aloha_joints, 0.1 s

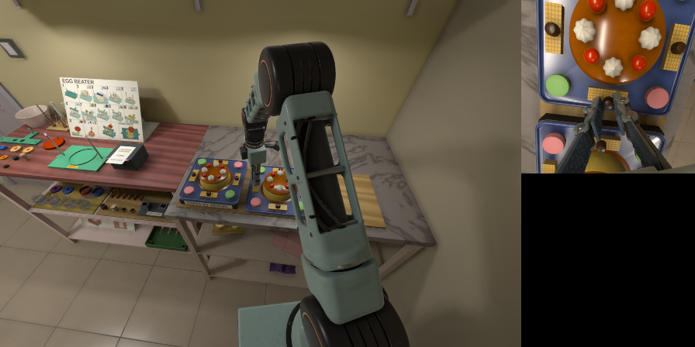R joints -10 44 -1 91 1 46 88, 566 90 66, -1 0 -100, -98 -18 1, 19. Torso joints 378. Base. Camera 0 127 695, 69 -7 -72, -10 -99 0
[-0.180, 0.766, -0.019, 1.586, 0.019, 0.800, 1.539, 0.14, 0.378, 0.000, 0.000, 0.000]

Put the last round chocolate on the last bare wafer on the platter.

[-0.180, 0.777, -0.019, 1.586, 0.020, 0.789, 1.538, 0.13, 0.378, 0.000, 0.000, 0.000]
